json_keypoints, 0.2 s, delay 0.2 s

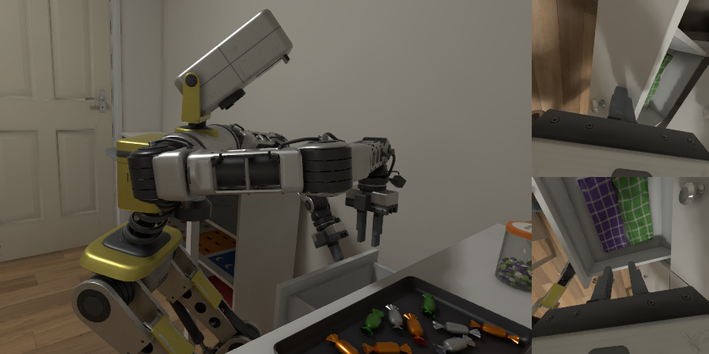R 464 18 823, 7 -5 -100, 76 -64 8, 28. L 429 250 638, 47 -39 -79, 61 -51 61, 0. Base. Camera 342 -815 1142, -15 96 -23, 98 17 7
{"right": {"points": [456.4, 23.8, 942.5, 445.9, 33.2, 821.0, 482.6, 2.5, 824.9]}, "left": {"points": [372.8, 296.4, 732.6, 435.3, 244.6, 643.7, 423.2, 254.7, 631.5]}, "base": [0.0, 0.0, 0.000]}

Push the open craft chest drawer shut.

{"right": {"points": [457.1, 23.5, 942.1, 446.4, 33.0, 820.6, 483.1, 2.3, 824.4]}, "left": {"points": [396.5, 276.9, 728.1, 462.5, 222.1, 643.6, 450.8, 231.8, 630.5]}}
